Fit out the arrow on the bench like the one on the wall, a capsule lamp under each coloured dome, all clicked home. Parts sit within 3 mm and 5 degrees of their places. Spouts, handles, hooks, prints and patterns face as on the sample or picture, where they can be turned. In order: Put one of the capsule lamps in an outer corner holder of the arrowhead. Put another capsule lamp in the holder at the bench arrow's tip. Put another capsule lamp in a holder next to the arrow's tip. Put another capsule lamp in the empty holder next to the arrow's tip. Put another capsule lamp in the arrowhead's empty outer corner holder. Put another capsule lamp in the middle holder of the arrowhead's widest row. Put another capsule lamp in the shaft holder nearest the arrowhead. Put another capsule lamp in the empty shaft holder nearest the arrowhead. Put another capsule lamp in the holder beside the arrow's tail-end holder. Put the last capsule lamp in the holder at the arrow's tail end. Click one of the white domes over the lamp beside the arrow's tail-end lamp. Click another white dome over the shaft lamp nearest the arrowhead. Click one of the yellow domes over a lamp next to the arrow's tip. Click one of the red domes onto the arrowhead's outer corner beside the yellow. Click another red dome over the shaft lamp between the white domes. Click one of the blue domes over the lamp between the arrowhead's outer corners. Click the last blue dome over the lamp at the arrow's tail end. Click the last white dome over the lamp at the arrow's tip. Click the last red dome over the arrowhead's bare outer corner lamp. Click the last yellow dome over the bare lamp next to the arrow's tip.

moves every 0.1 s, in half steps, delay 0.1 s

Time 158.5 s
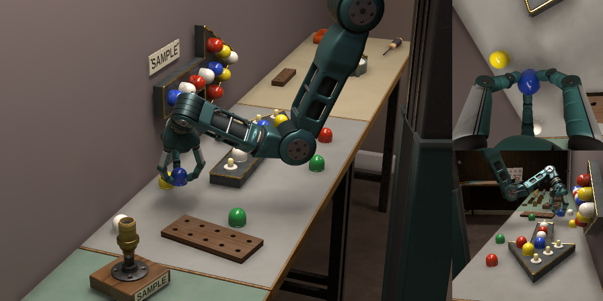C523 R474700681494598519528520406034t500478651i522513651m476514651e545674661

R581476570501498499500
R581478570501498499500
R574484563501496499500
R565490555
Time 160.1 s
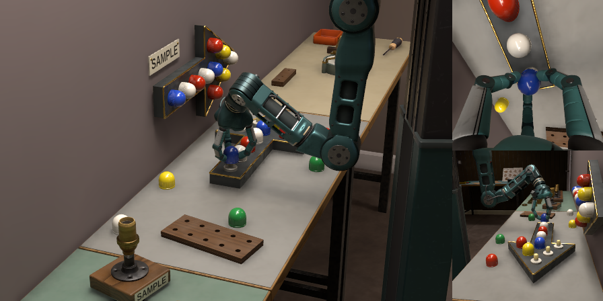C523 R502699704494598519532520407034t500478651i522513651m476514651e568677664

R499520499
R500520500
R501520499
R503520500i462480472m539478473
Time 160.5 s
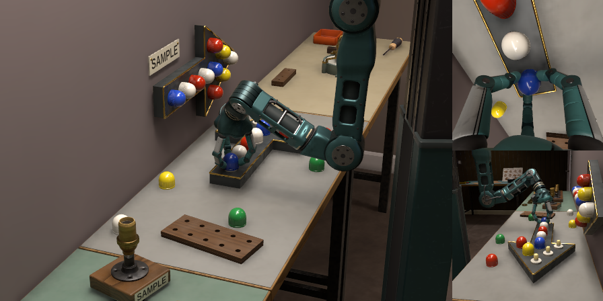C523 R502704704494598519532520407034t500478651i522513651m476514651e570677664

R504522499i462480472
R506528498i462480473
R506534498
hold
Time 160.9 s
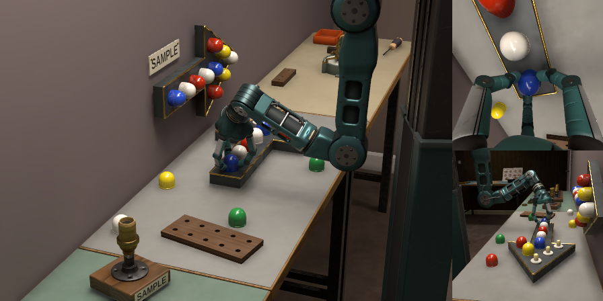C523 R502705704492598520531522408034t500478651i522513651m476514651e571677663

R506532498
hold
hold
R504520499t500517492i479488490m522488490
R503508500t500501500i499500500m501500500
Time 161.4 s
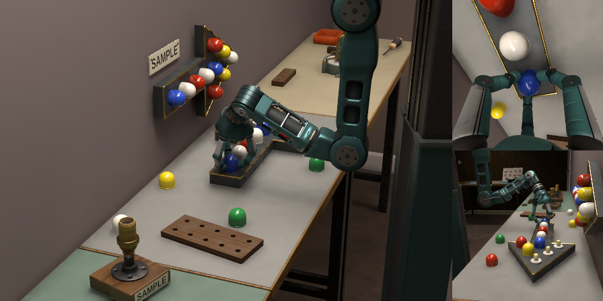C523 R502705704491598520531522408034t500478651i522513650m476514651e571677663

R501504501t500499500i501500500m499500500
R501498501t500498500i501500500
R501486501t500498500i501500500m499500500
R499476499t500498500i501501500m499501500
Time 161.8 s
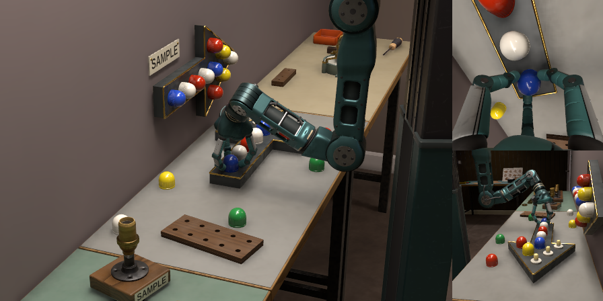C523 R502704704494598519532520407039t500476652i524514651m473515651e570678663

R492470491t500489500i507504500m493504500
R481472479497500500500t500488501i509505501m492505501
R461484459496500498500t500489501m494503501
R444494440496500498500m498501501
